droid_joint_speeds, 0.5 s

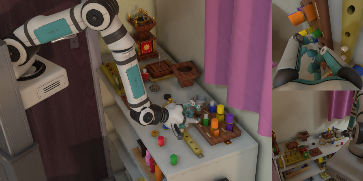R joints 62 60 110 -49 -56 -97, 477 -450 69, 85 -26 -46, 17 96 -24, 30, tips 0 -26 147, -22 7 87, -9 -14 111, -16 22 147, -39 -13 146. Torso joints 766. Base. Camera -594 -1286 1115, 57 61 -55, 69 -72 -8

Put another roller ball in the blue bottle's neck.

[0.27, 0.13, -0.46, -1.47, -0.18, 0.39, 0.80, 0.000, 0.000, 0.000, 0.000, 0.000, 0.000, 0.000, 0.000, 0.000, 0.000, 0.000, 0.000, 0.000, 0.000, 0.000, 0.000, 0.000, 0.000, 0.000]
